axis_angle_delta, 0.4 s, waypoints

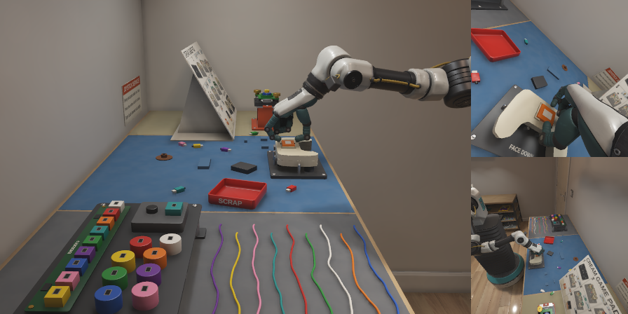R 477 -512 58, -1 -6 -100, 98 -20 0, 19, tips 17 23 107, 17 71 108, 6 44 68, -10 42 60, -22 41 54. Base. Camera 780 528 372, -15 -94 -31, -99 16 0

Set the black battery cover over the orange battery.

position: 0.0 0.0 0.5; rotation: 0.89 -0.34 0.32 0.1; gripper: 2.0; thumb: 0.0 0.0 0.0; index: 0.0 0.0 0.0; middle: 0.0 -0.1 0.5; ring: 0.0 0.0 0.3; little: 0.1 -0.2 0.5
base: 0.0 0.0 0.0
